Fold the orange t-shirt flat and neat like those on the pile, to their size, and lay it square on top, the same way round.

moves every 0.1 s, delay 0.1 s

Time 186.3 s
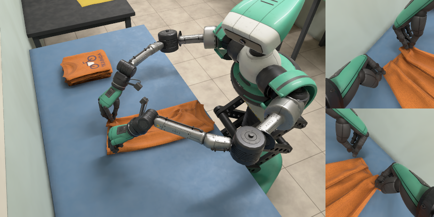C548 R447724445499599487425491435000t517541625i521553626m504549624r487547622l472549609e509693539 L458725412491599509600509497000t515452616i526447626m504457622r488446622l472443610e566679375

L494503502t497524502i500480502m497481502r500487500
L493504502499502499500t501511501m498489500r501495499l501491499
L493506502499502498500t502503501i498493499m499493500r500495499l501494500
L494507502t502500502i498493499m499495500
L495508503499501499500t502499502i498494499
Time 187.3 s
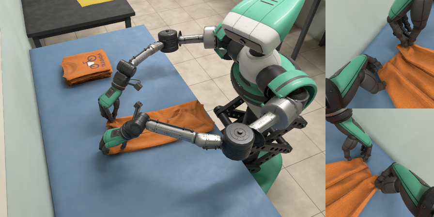C548 R447724445499599487425491435000t517541625i521553626m504549624r487547622l472549609e509693539 L452732414495600507600506492042t514481623i523423628m499426627r487426621l473423610e560683382

L500506500t501500501m501500499
L501506500
L501505500i500500499m501500499
hold
Lm501500499
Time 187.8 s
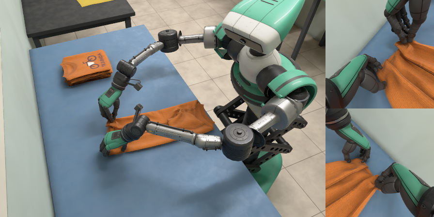C548 R447724445499599487425491435000t517541625i521553626m504549624r487547622l472549609e509693539 L453735414494600507600506492040t514481624i522426626m501426626r487425621l473423610e560684382

L500501500m502500500
Li499500500m502500500
R500499500 Lt501499501m504500500
hold
hold
hold
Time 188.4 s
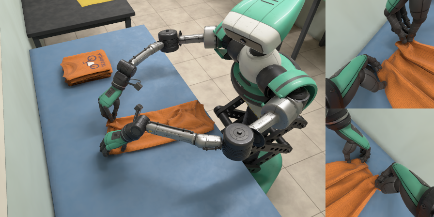C548 R447724445499599487425491435000t517541625i521553626m504549624r487547622l472549609e509693539 L453735414495600507600506492039t515480625i521426625m506426625r487425621l473423610e560684382

Lt501500500m499500500
hold
Lt501496499i500502500m499502500r500501500
L501502501t500493499i500505500m499505500r500504500l500503500
L502502500i500505500
L503501500t500496500i500505500m500505500r500504500l500503500
L504501500t500497500i500505500m500505500r500504500l500503500
L504501500t500497500i500505500m500505500r500504501l500503500
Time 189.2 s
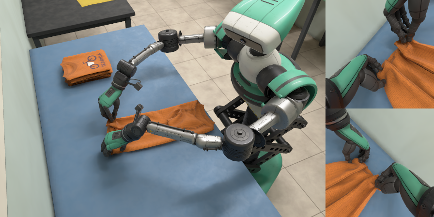C548 R447724445499599487425491435000t517541625i521553626m504549624r487547622l472549609e509693539 L453735414495600507600506492029t515475624i521431625m504431625r487429621l473426610e561684381

L504501499t500497500i500505500m500505500r500504500l500504500
L504501500t500497500i500505500m500505500r500505500l500504500
L504501500t500497500i500506500m500505500r500505500l500505500
L504501499t500497500i500506500m500505500r500505500l500505500
L504501499t500497500i500506500m500505500r500505500l500506500
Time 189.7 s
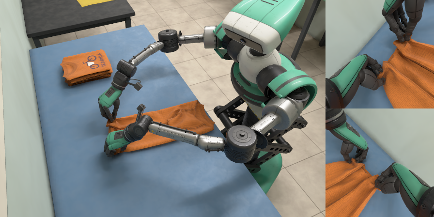C548 R447724445499599487425491435000t517541625i521553626m504549624r487547622l472549609e509693539 L455735414494600507600506492016t515470624i521439626m504439625r487437621l473432610e562684379

L504501500t500497500i500506499m500505500r500505500l500506500
L504501500t500496500i500507499m500505500r500505500l500506500
L504502500t500496500i500506500m500505500r500505500l500506500
L504502500t500495500i500506500m500505500r500505500l500506500
Lt500494500i500507498m500506500r500505500l500506499
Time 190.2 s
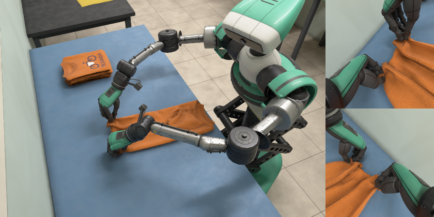C548 R447724445499599487425491435000t517541625i521553626m504549624r487547622l472549609e509693539 L457735414494600507599506492006t515467625i521446626m504445626r487444622l472441610e563684378

L502502499t500493499m500506499r500505500l500506499
Lt500496499i500503499m500502499r500506500l500506500
Lt501482494i499511496m500505497
Lt503467485i497519492m501509495
Lt505455475i496527487m501513493
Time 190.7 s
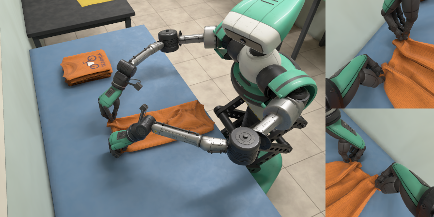C548 R447724445499599487425491435000t517541625i521553626m504549624r487547622l472549609e509693539 L457735414494600507599506492004t516466625i522448626m504448626r487452622l472450609e564683377

hold
Lt505455475m501513493
L500501500t505455474
L500498500i496526486
L501495500500499501500
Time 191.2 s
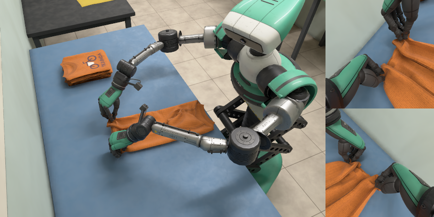C548 R447724445499599487425491435000t517541625i521553626m504549624r487547622l472549609e509693539 L458735414494600507600506492000t516465625i522449626m502450625r487453622l472451609e564683377

L502492500t506455474
L502489500500499501500
L502487501501499501500
L503487501501499502500
L505487500501499501500
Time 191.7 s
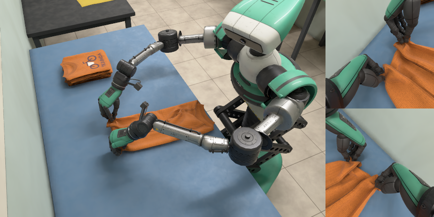C548 R447724445499599487425491435000t517541625i521553626m504549624r487547622l472549609e509692539 L458732414493599507600508494000t516464625i522448626m502450625r487453622l472451609e565682376

L505488500501498501500e505492495
L505489500
L505491500
L504493500500499500500
L503495500
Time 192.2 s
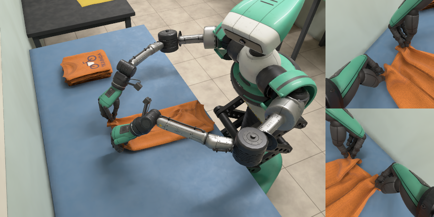C548 R447724445499599487425491435000t517541625i521553626m504549624r487547622l472549609e508693539 L460726414491599508599510496000t516464625i522448626m502450625r487453622l472451609e567679374

hold
hold
hold
hold
R501499501500500501500 L501499500
R503497501499500502500 L503497499500500502500
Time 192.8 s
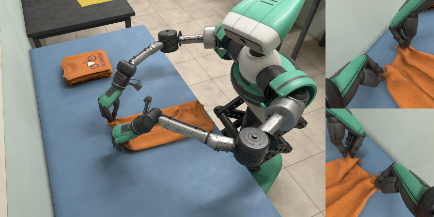C548 R447724445499599487425491435000t517541625i521553626m504549624r487547622l472549609e508693539 L461724414491599508599510497000t516464625i522448626m502450625r487453622l472451609e568678373

R505494501499500503500 L506494499499500504500
R508491501498500505500 L509491499498499505500
R510489502498500506500 L511488499498499506500
R512488505497501507500 L513487499498499507500
R514487505497501508500 L515487500497499508500
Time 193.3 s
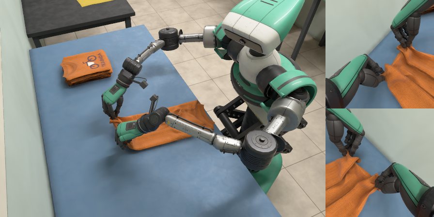C548 R450721445492598485425484435000t517541625i521553626m504549624r487547622l472549609e509693544 L464721413483598506599517498000t516464625i522447626m502450625r487453622l472451609e572678370

R517487506496501509500 L517486501497499508500
R518487507496501508500 L518486502498499509500
R518487509496502508500e506498520 L519487503498499509500
R518488509496502507500 L519489504498498508500
R517490509496502507500 L518490504499498507500t505456475
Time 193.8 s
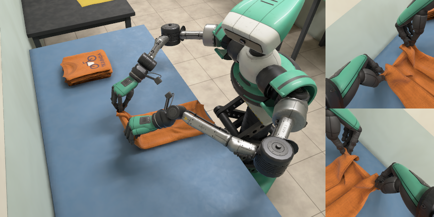C548 R459713449475594478428466440000t517541625i521553626m504549624r487547622l472549609e512693554 L473713414466594501594534499000t516464625i522447627m502450625r487453622l472451609e582677363

R516492508496501506500 L516492505499499507500e514501493
R513493507497501504500 L513494504499499506500e511499495
R511495505498501503500 L510495503499499504500
R506497503499501502500 L506497502
hold
